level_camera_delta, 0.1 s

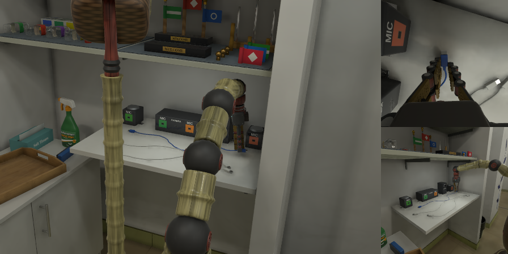R 259 727 1614, 14 99 -1, -5 0 -100, 15. Base. Camera 770, 2 37 93, 100 -5 0

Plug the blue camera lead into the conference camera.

R475499515500464501485
